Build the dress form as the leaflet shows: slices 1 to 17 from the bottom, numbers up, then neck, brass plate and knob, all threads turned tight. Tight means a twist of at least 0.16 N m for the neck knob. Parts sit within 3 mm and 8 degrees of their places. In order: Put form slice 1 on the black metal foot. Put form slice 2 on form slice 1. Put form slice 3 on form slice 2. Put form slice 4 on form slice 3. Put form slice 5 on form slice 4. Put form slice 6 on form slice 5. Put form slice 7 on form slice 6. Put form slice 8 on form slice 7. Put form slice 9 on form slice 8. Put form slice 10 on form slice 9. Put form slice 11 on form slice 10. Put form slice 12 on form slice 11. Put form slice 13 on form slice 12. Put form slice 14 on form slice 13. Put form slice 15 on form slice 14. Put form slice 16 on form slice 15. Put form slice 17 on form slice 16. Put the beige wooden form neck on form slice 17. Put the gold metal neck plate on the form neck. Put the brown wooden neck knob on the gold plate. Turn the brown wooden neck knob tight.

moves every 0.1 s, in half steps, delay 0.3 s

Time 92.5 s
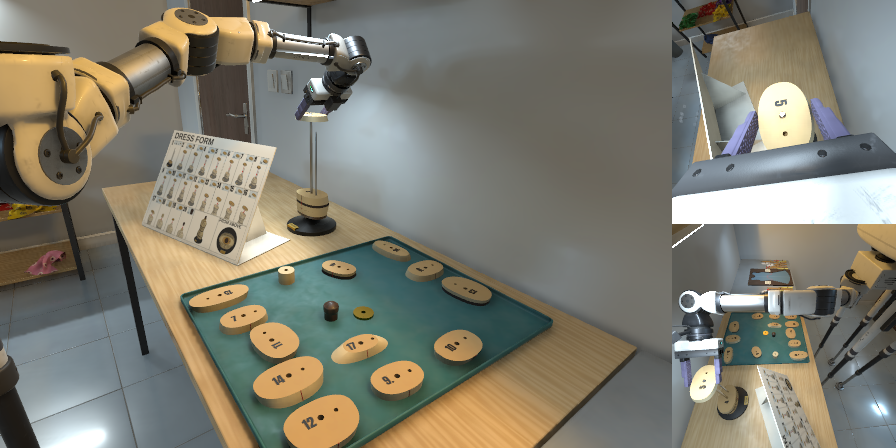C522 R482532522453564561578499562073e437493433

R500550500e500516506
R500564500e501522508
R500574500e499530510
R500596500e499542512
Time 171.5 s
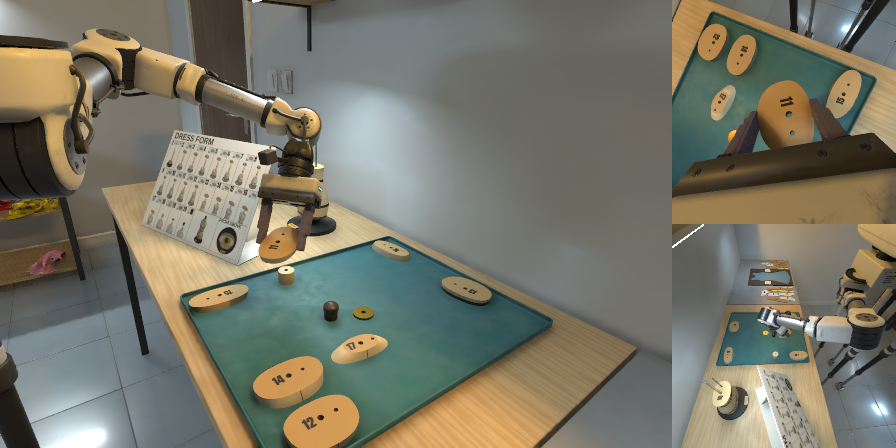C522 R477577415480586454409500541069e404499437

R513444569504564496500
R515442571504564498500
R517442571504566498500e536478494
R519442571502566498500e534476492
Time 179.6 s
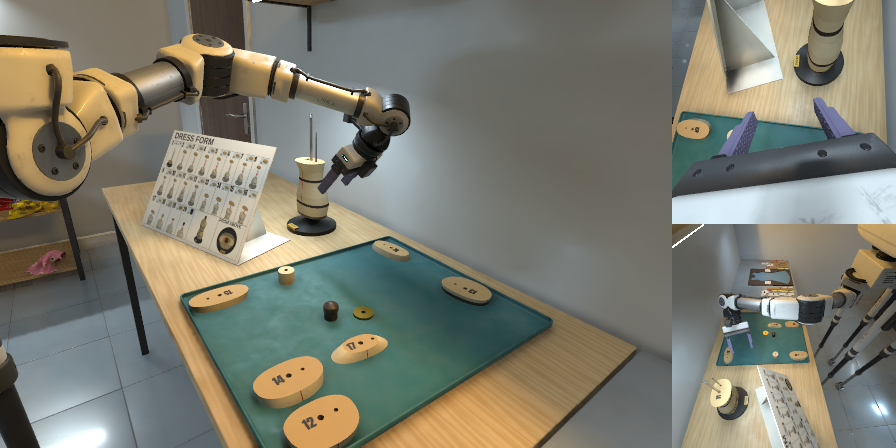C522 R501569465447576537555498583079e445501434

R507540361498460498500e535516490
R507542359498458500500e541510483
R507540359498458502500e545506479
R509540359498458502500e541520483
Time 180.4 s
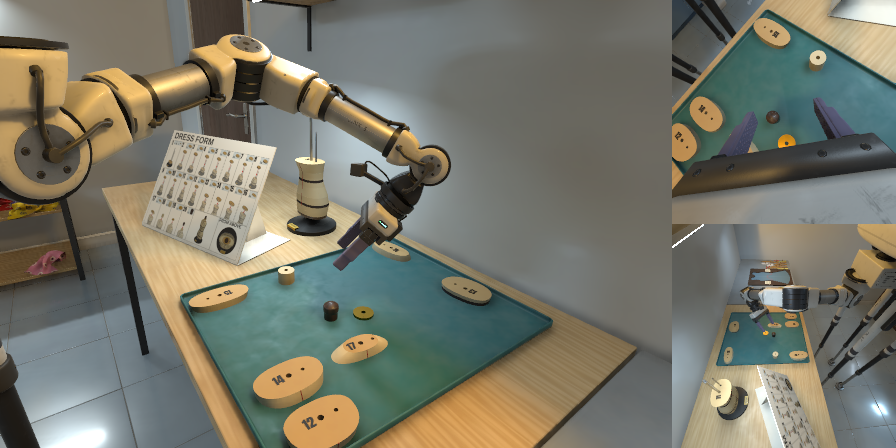C522 R505586405436577501499499600079e462505427

R511536361498456506500e531550486
R511536367496458506500
R512532381496462504500
R510526401496468502500
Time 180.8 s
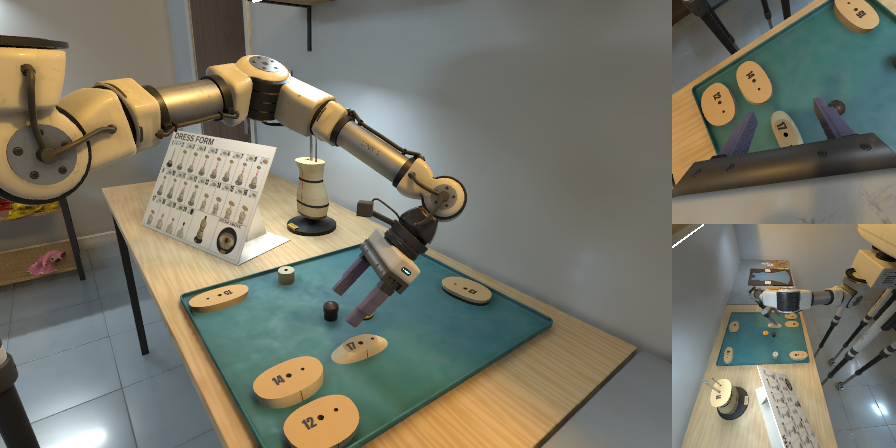C522 R507594375436574480469498595079e470514423

R507518427496476502500
R507512453498484502500e511514491
R504506474498492500500e508502493
hold
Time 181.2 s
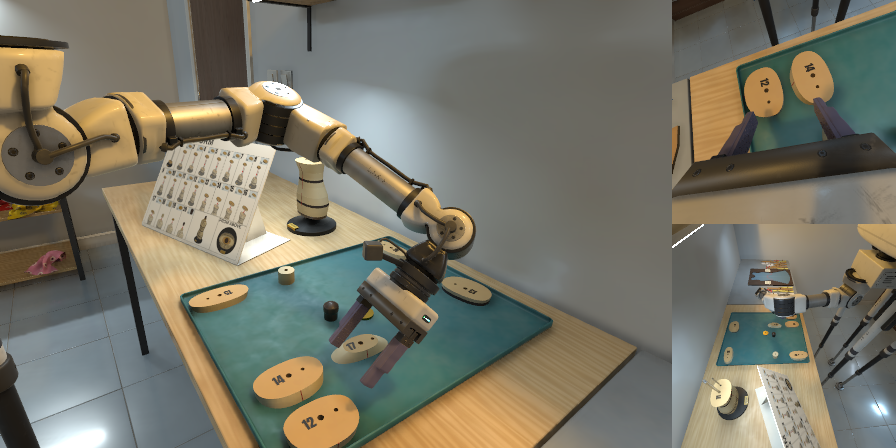C522 R509600354440572464448499585079e474522421

R500502500
hold
hold
hold
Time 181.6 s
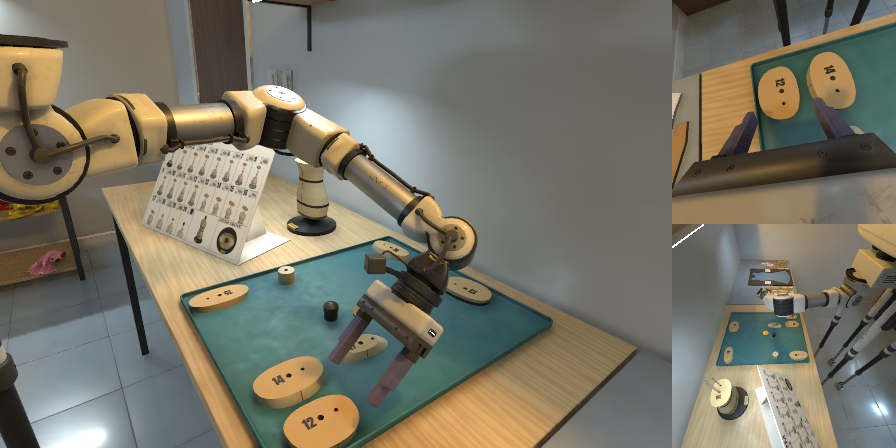C522 R509601351442572462445500584079e475523420

hold
hold
R500502500
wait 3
R500508498
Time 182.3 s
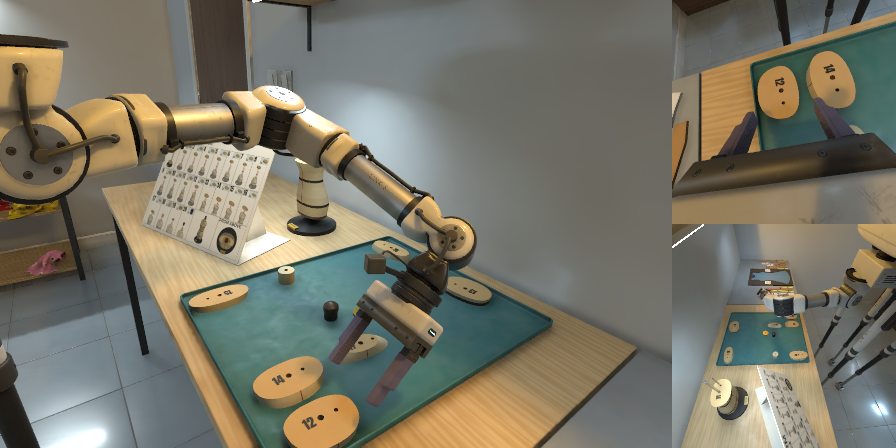C522 R509601351442572462445500583079e475523420

R498518498
R492532495
R487542491
R477536483
R468522478e500506500
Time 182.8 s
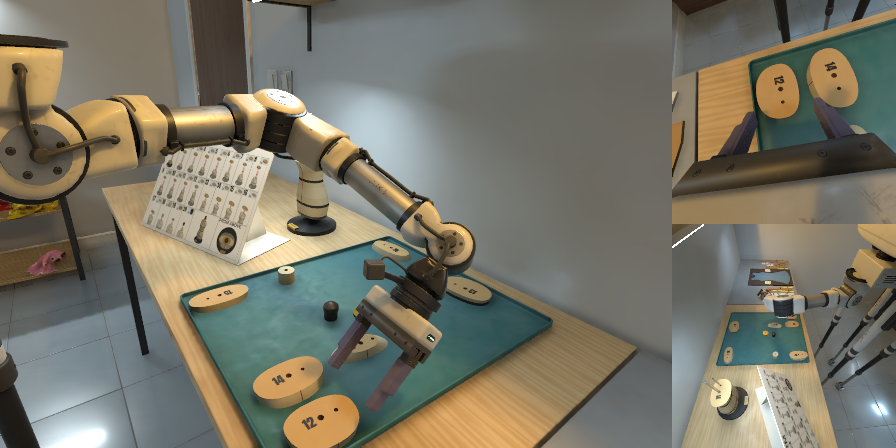C522 R508605350442572462445500583079e475525420

R462510474
R462504476
R469504482
R481506489
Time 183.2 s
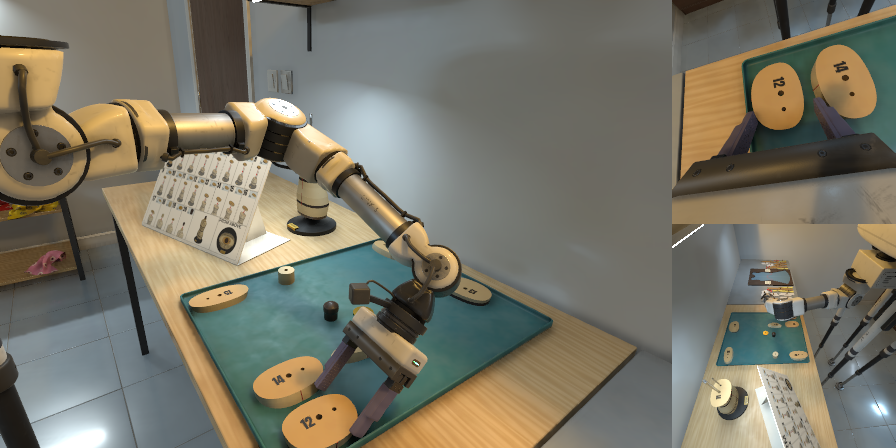C522 R502610346442572462445500584079e475528420

R492506495
hold
R498502498500502500489
hold
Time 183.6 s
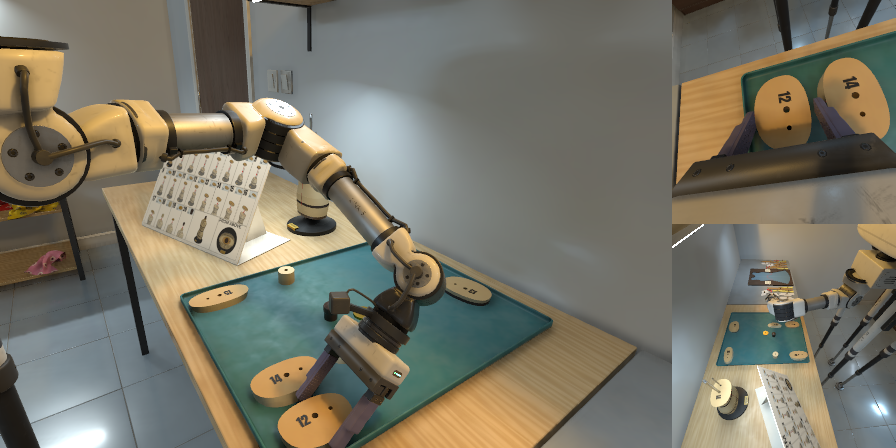C522 R498611343442572462445500583079e473528421

hold
hold
hold
hold
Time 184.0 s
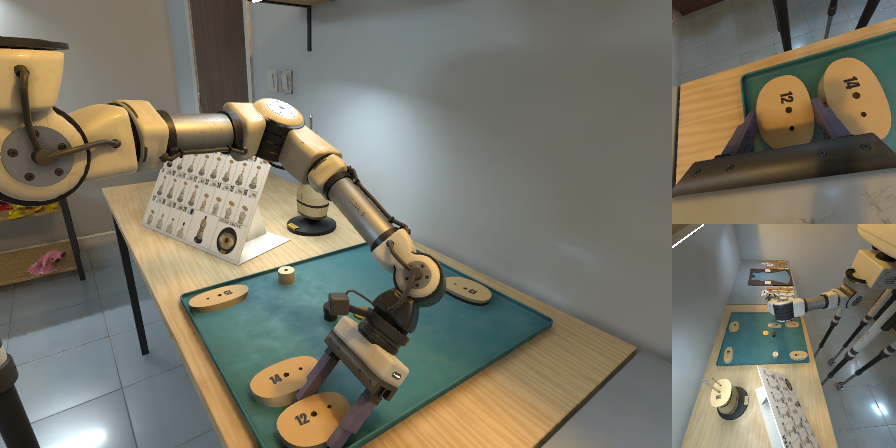C522 R498611343441572462446500584072e474528421

R500488500
R500474504
R499454520500506500500
R499438542502512498500e483446513
R499428570504520494500e475430516
R496424590505528490500
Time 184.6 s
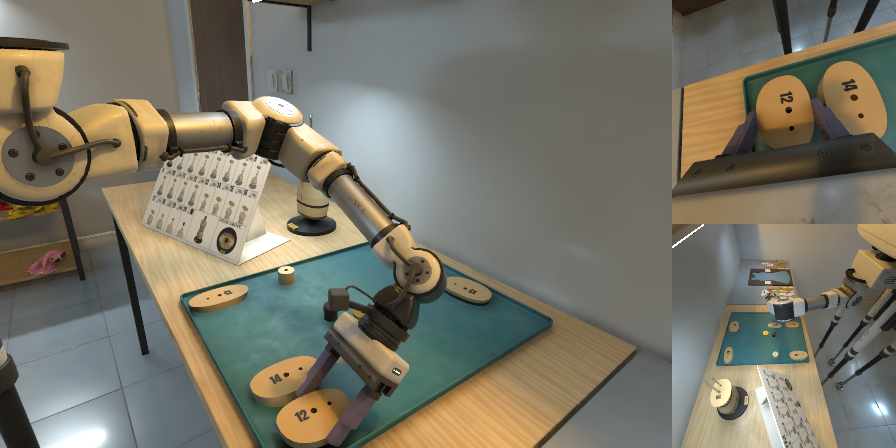C522 R497608344441572463446500584072e472525422

R495428609505534490500
R496432619505538490500e451436519
R496436623503538488500e445436518
R496436623503538488500e443442516
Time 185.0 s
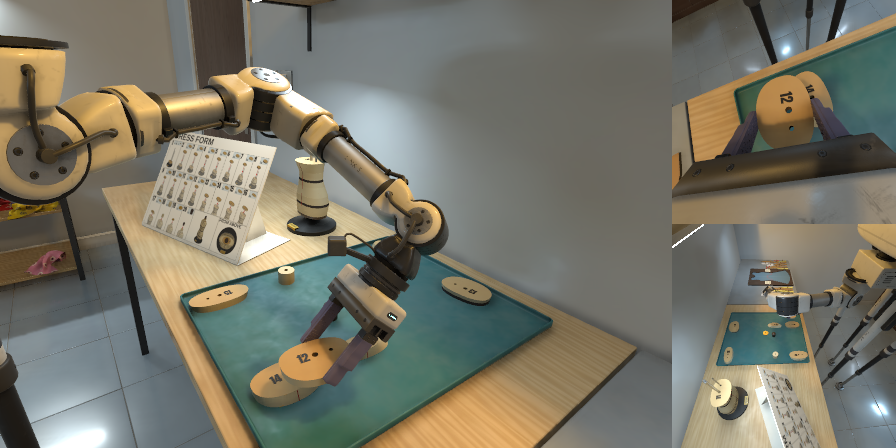C522 R497592360441576475461500592072e464511427

R498436622503538490500e441450514
R498436624501538490500e441456512
R498438622499538490500e439460510
R498436622499538492500e442462506
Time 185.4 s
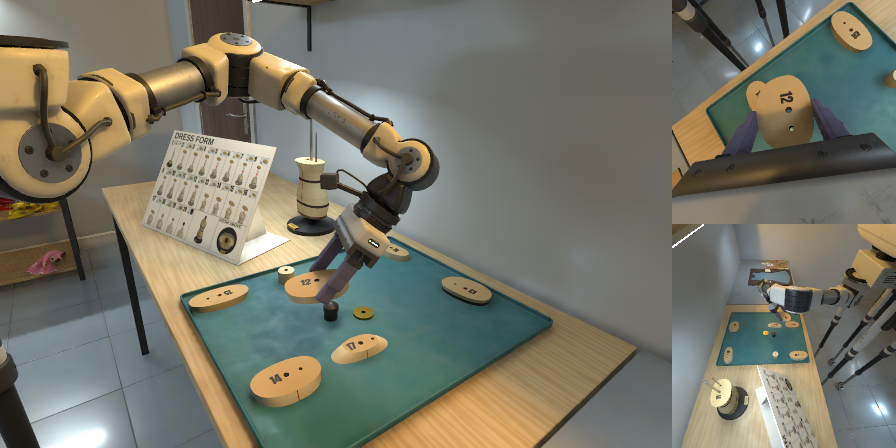C522 R496578386443582493488500599072e452498430

R498436620499538492500e444466504
R498436620499538492500e446470502
R498436622500538494500e452474499
R498436622500538498500e460478499
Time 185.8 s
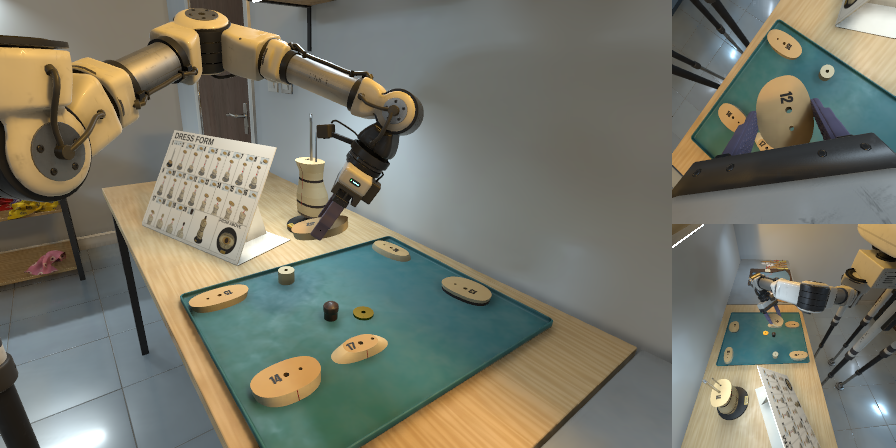C522 R495564413449586508516500599072e439490432

R496438623502534500500e468480498
R494442623502532500500e474482496
R492446625504530504500e482486495
R490448627506528506500e490488495
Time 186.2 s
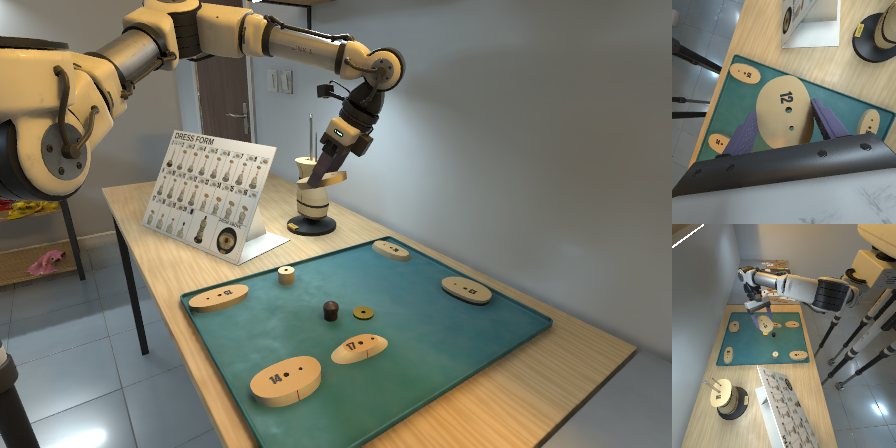C522 R494549439456587521543500590072e430485432

R490452629509526509500e502492496
R489454631511524511500e510496497
R489456631513520511500e518500497
R485460633515518513500e524504498
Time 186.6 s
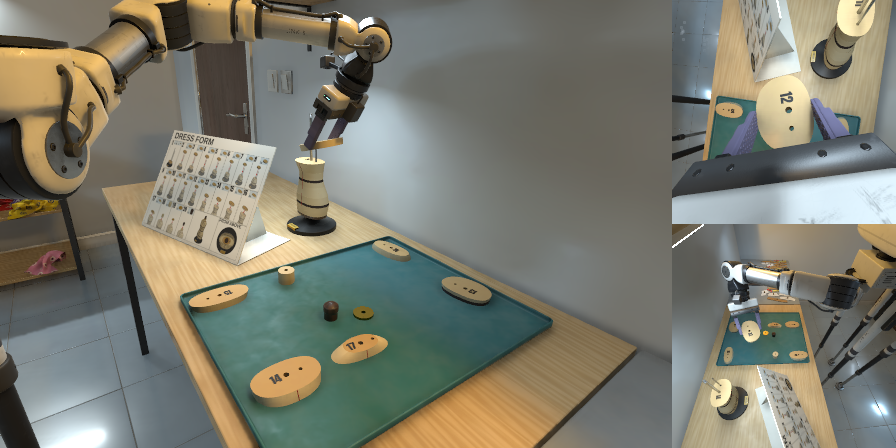C522 R492537466459585532561499579072e427483431

R481466634515518513500e526510500
R480472628515516511500e526516502
R479484612513514509500e520520505
R478494590511510507500
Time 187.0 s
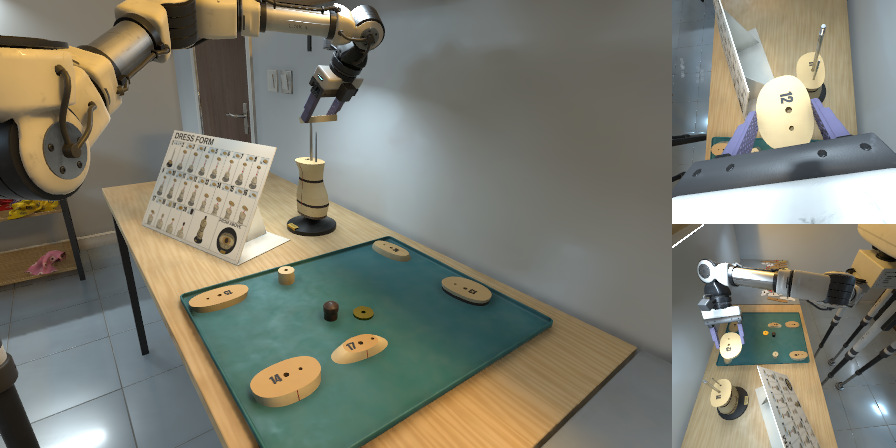C522 R488527495456578545572500570072e432484431

R482506559506506504500
R486512533
R495510514
hold
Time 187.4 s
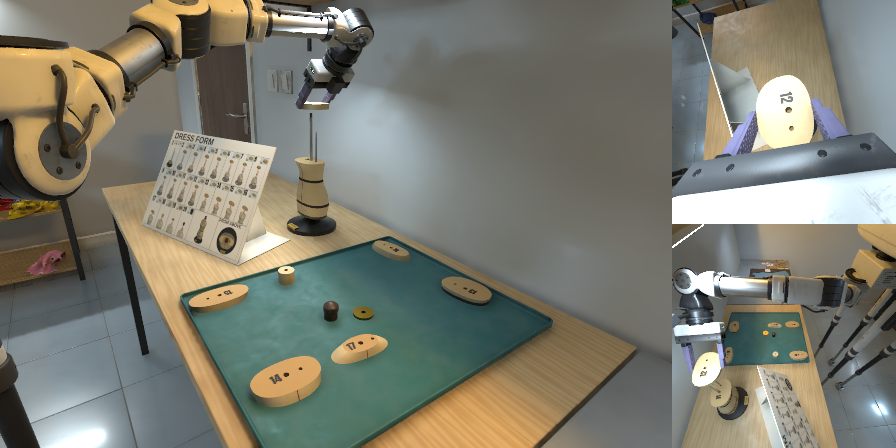C522 R483524516455571554577500564072e435488432

R502502500
hold
hold
R502506500
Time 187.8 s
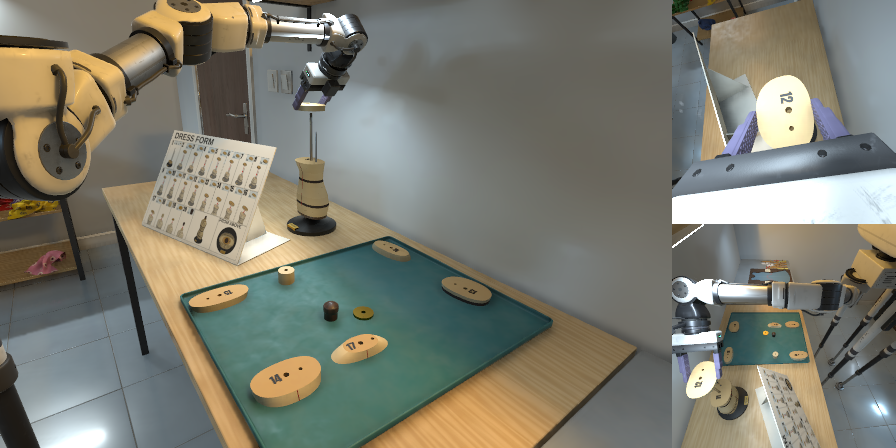C522 R481526519456571555578499563072e435489432

R502512500
R502518500
R500520500
R500518500
R500516500
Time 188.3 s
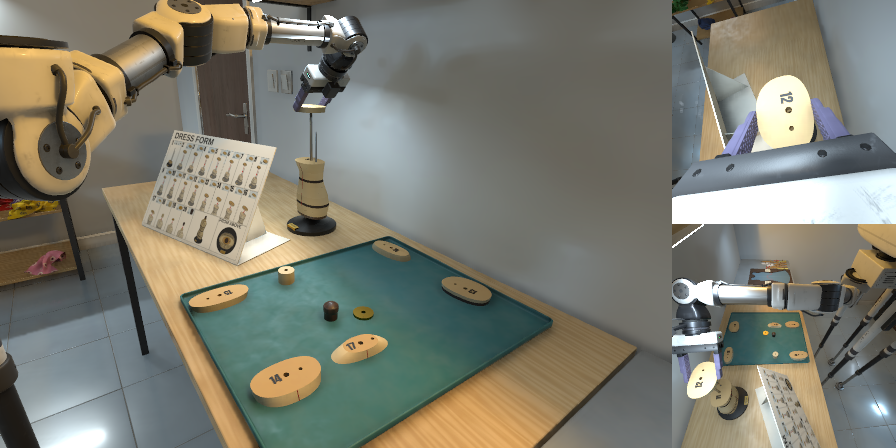C522 R482527519456571555578499563072e435490433

R500512500
R500510500
hold
hold
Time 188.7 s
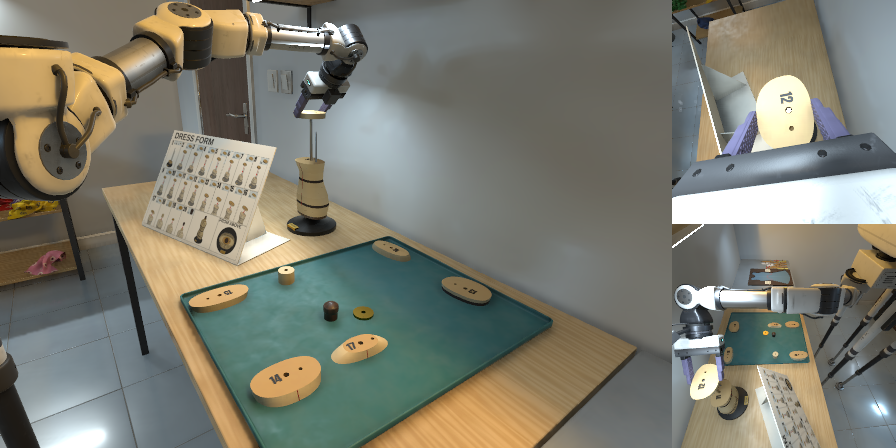C522 R482531519456571555578499563072e434491434

hold
hold
R500514500
R500530500
R500544500e496510504
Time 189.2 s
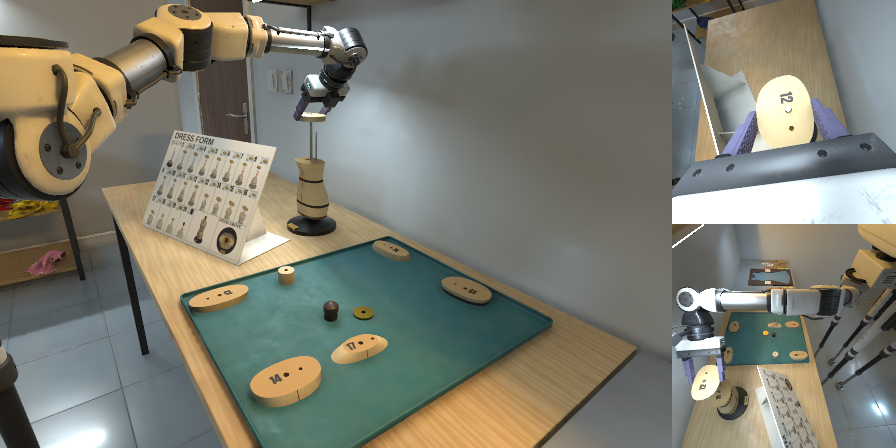C522 R482532519456571555578499563072e434492434

R500552500
R500566500
R500576500
R498576500
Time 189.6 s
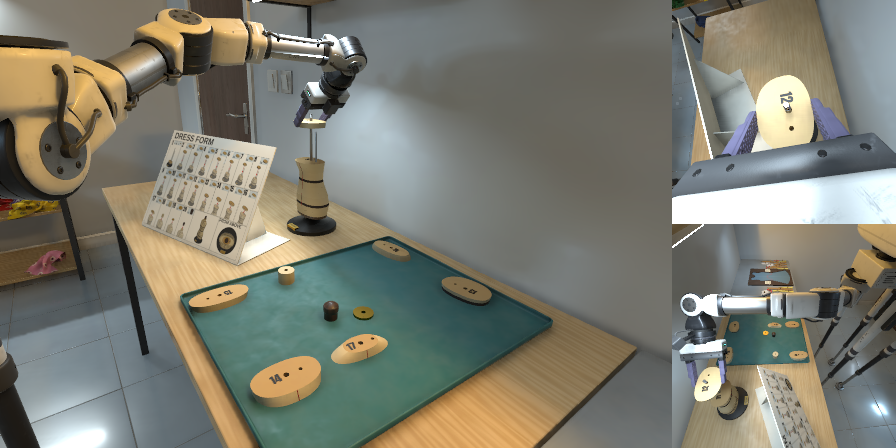C522 R482539519456570555578499563072e434494435

R500566500e500526506
R500548500
R500530498
R500516500
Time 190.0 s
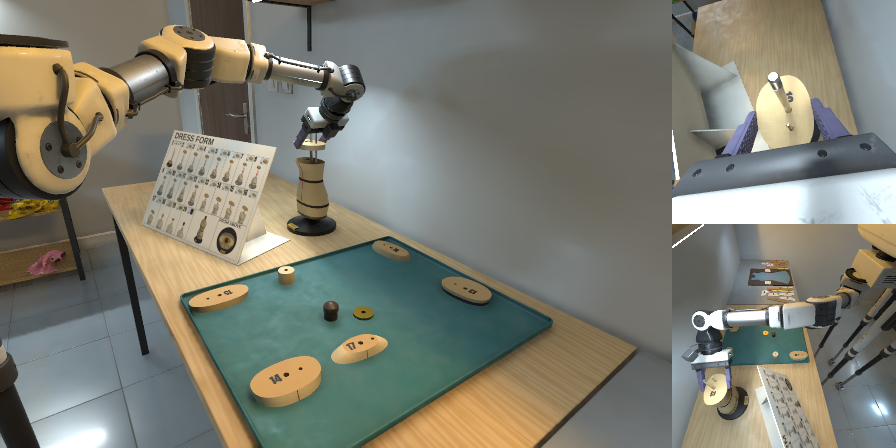C522 R482555519456571555578499563072e433501437

hold
hold
R500502500500500500517
hold
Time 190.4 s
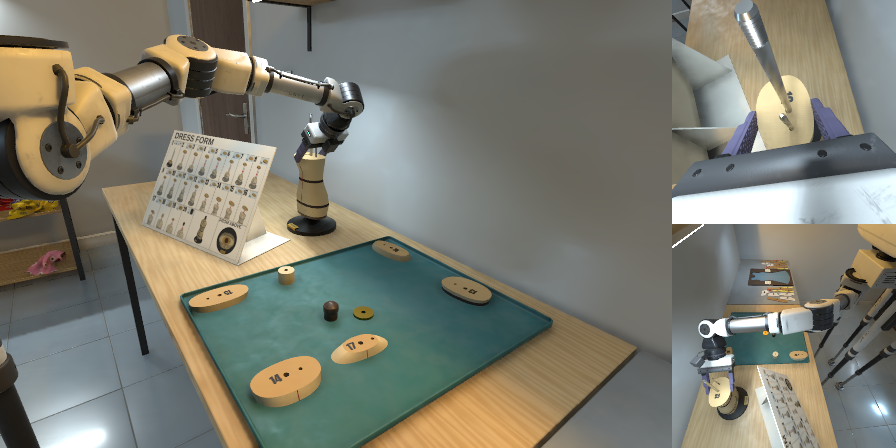C522 R482560519456570556578499563072e434503437

hold
hold
hold
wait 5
R504496496
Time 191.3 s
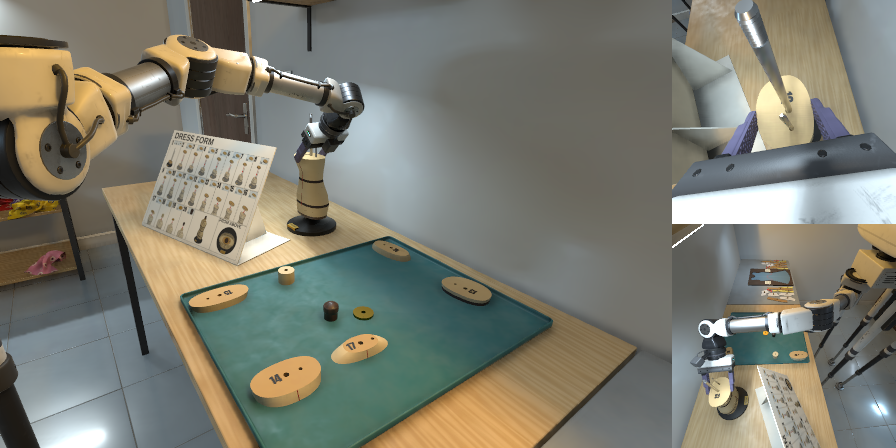C522 R482561519456570556578499563085e433503437

R511494485
R526494468500498500500
R541494447498492498500
R551502428494480494490e541500489
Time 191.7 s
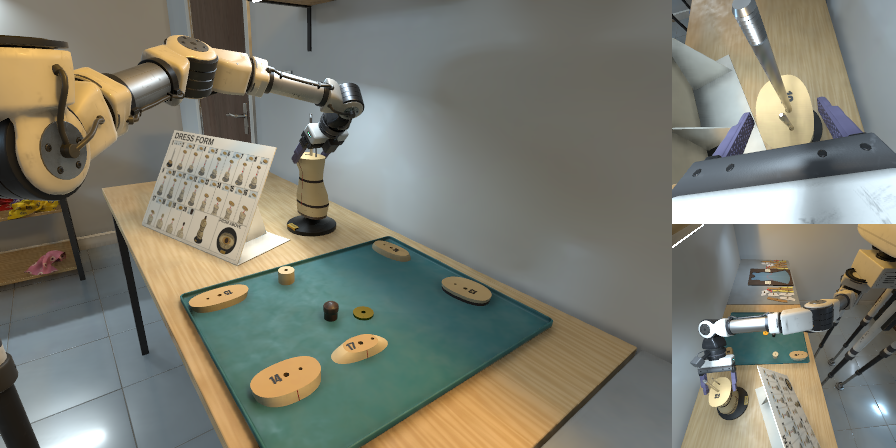C522 R482560519456570555578499563089e434503437

R557512416489468491500e557510486
R556522412487456487500e563526486
R556532412487446481500e563540488
R553538416489440479500e555540486
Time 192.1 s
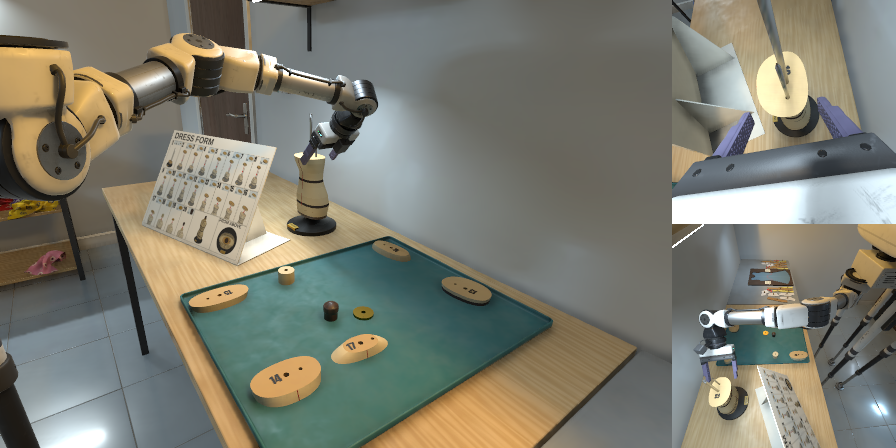C522 R491560506453573549571499571089e442503435

R547540423491440479500e545538489
R545540429493440478500e533532490
R546538433495438480500
R546534437499436484500
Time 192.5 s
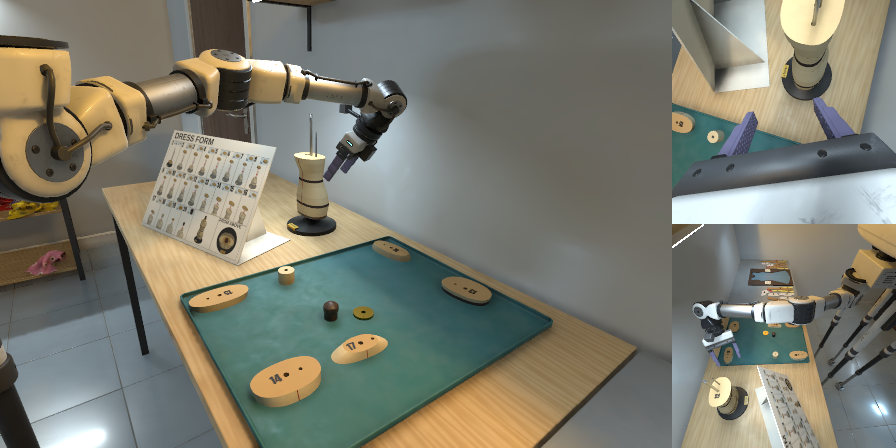C522 R503567488450584521537498593079e454511433

R544532441501436488500
R542530443501436490500
R541528447500436494500
R541526451500434498500
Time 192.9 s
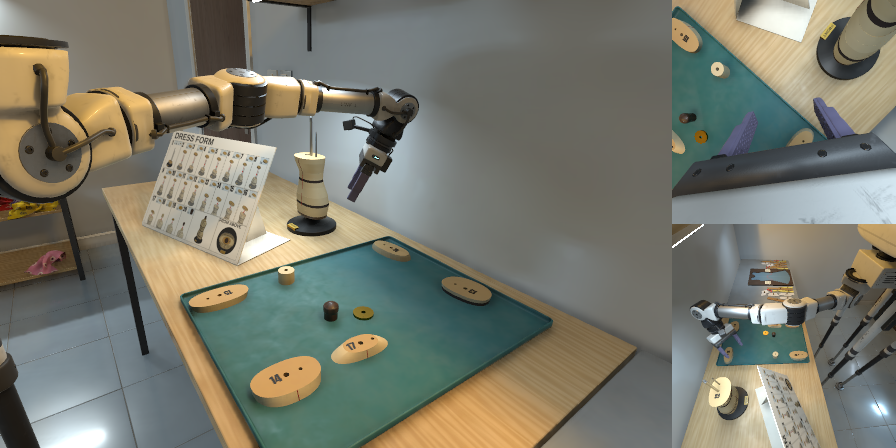C522 R513575473458591498491498600079e459518431

R541524451500434502500
R541522455496434504500e525516484
R541520459494436504500
R544520461492436505500
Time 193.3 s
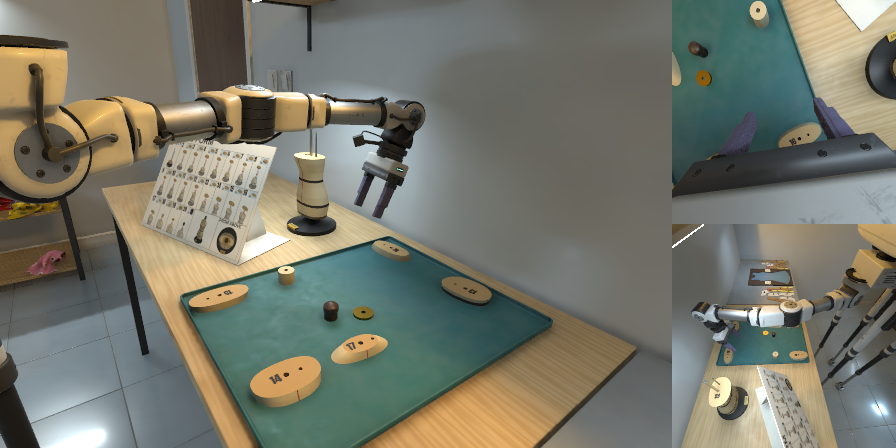C522 R522581462467592479445499583079e464524428

R548522461490436505500
R550524463490436505500
R550524465488436503500
R550524469486436503500
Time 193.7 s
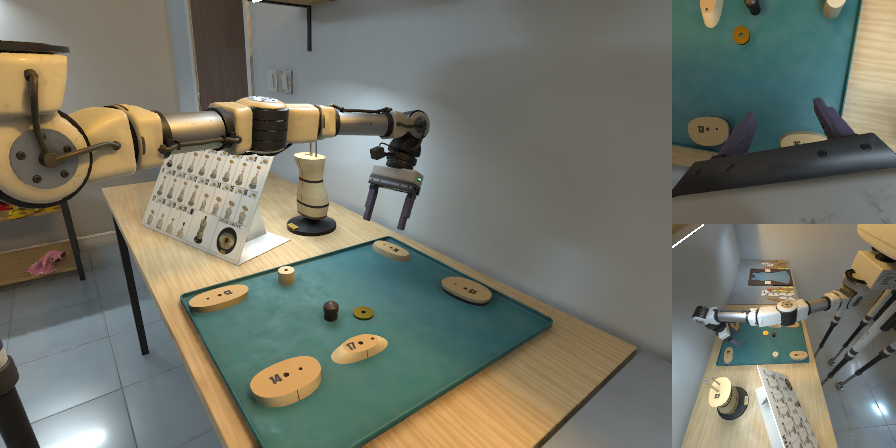C522 R531586453479590461412500548079e470529424

R552524470484436501500e482526507
R556524470484436497500e465528520
R556524472484436495500e452530529
R554526474484438495500
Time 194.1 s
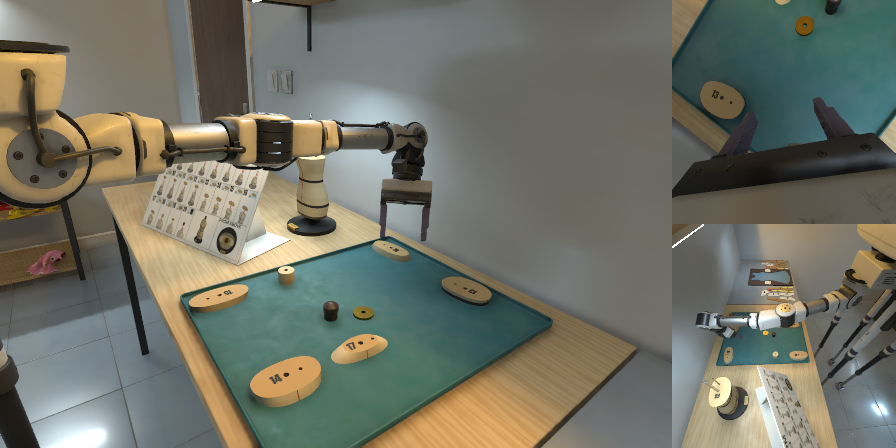C522 R542591445499585447400500502079e469535424

R555524476484440493500
R549520483487448491500
R539516487489458491500
R529512490493468492500
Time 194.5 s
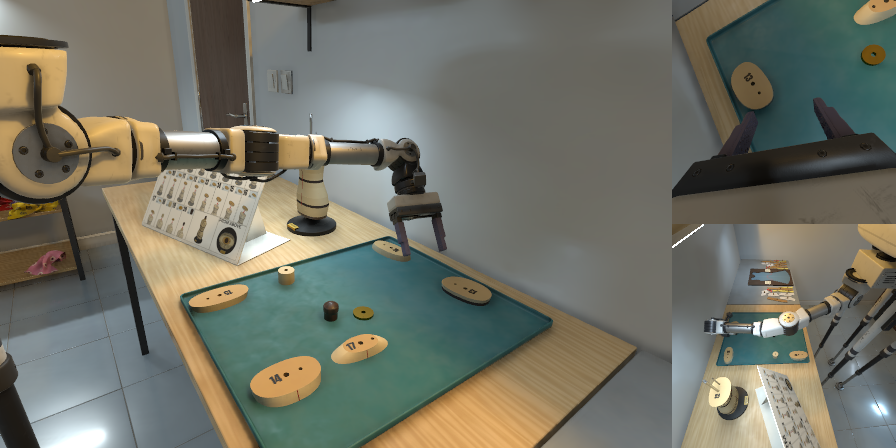C522 R554597440527578443410500457079e459542429

R520508493496478496500
R510504495498490498500
hold
hold
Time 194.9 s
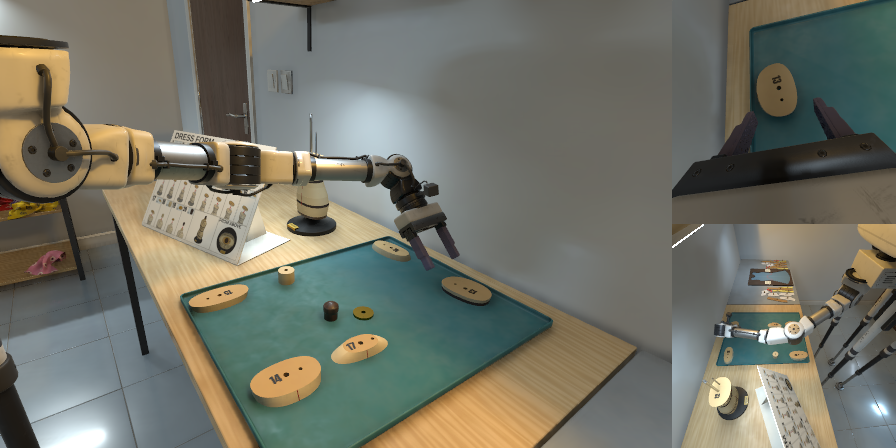C522 R562600437547572449426501433079e452548431

R500500500500500500500
hold
R500506500
R500514498
R502528494
R507540489e509516489
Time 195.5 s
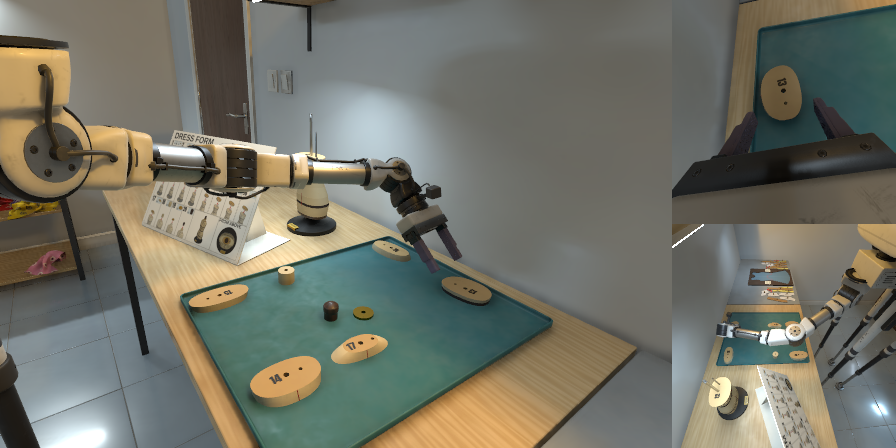C522 R563600437549571450428501431079e452548431

R515540485e515512487
R522530476500498500500e523510488
R528516468e523506488
R532506466
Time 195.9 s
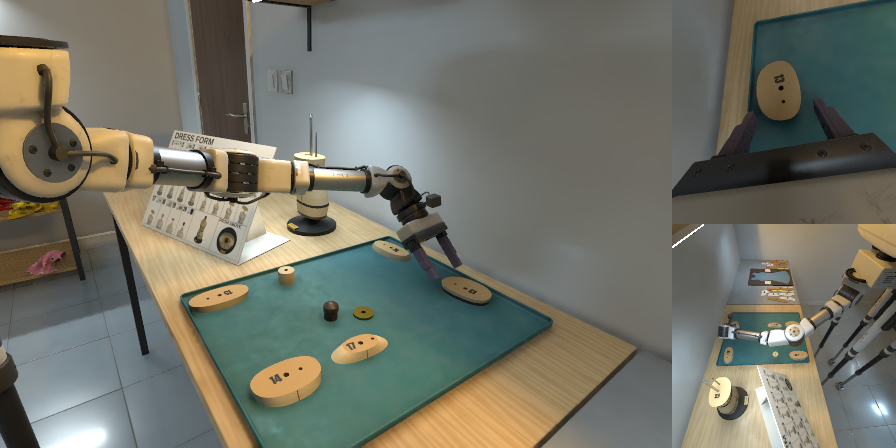C522 R564607435549571450428500431079e454551429

R528504472
R521506481
R511506489
hold
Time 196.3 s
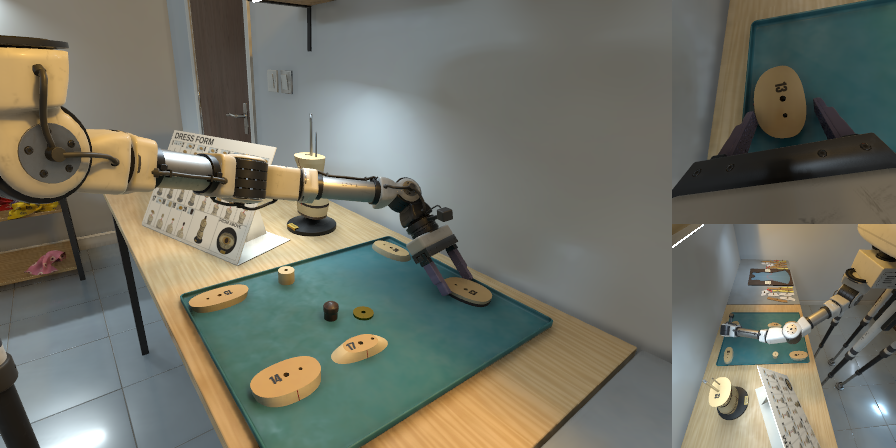C522 R570610428549571450428500430079e459552426

hold
R500502500500500500489
hold
hold
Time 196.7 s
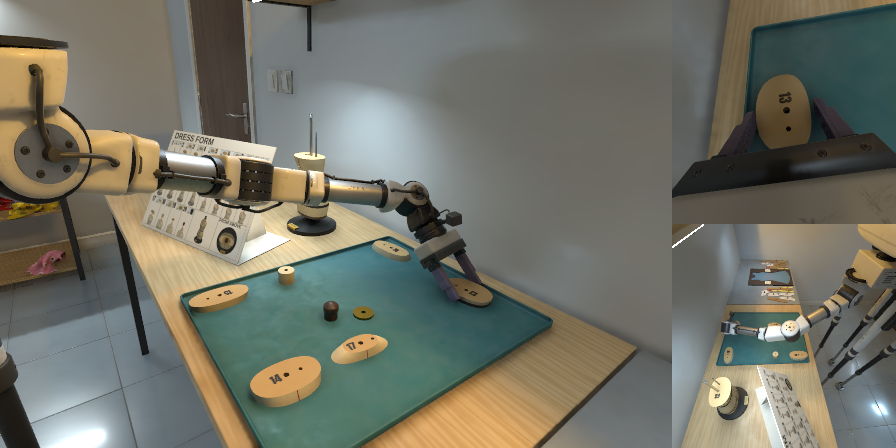C522 R572611426549571450428500430079e460553425

hold
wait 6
R500490500
R498474500500502500500
R490456503502510502500
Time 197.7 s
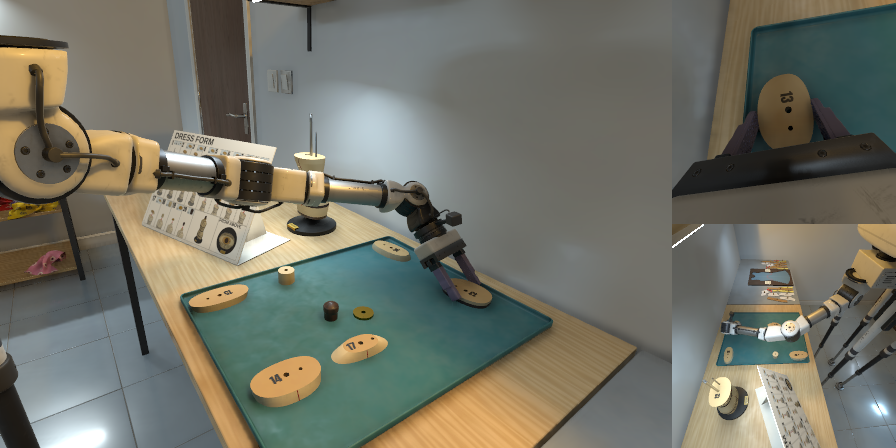C522 R572611426549571450429500430072e460553425

R478444507504520506500
R465440512509534507500
R453440517515546509500e526440500
R445442522519554509500
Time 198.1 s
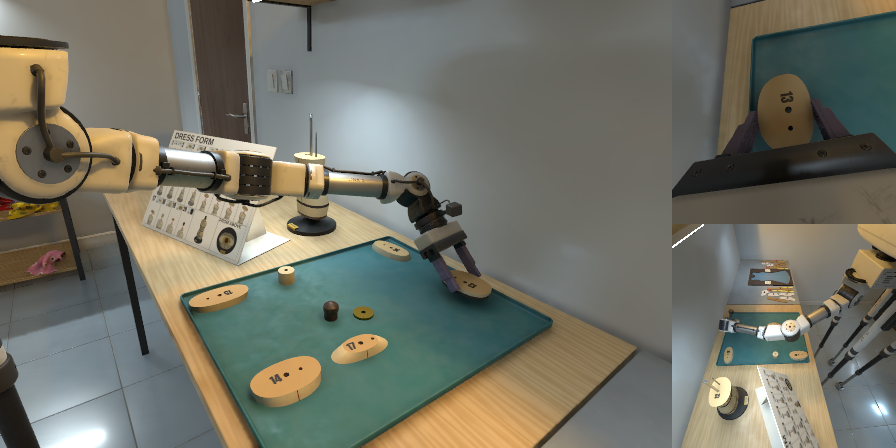C522 R570603427544573448424500436072e460548427

R439444524521558509500
R436450526521560509500
R436452528520560507500
R438452530520562503500
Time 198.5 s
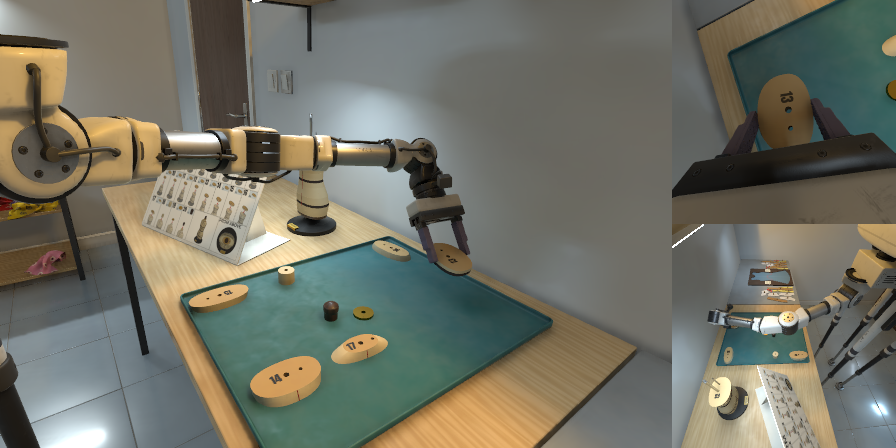C522 R559590431519582446405501468072e465536426

R436452530520562501500e491448511
R436450530518562499500
R436448532514562497500
R438448532512564495500
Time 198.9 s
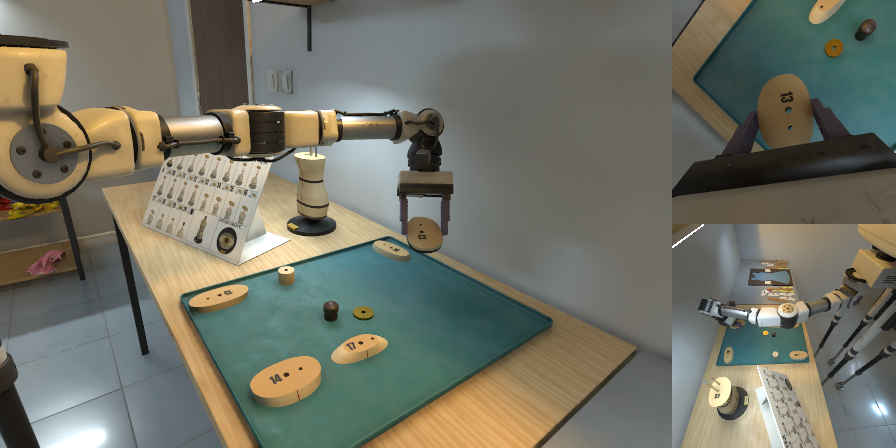C522 R545580438495590456401500513072e465526427

R438446530512564493500
R438444530510562493500e451444519
R438442530506562496500e455434513
R438442528504562496500e450424507
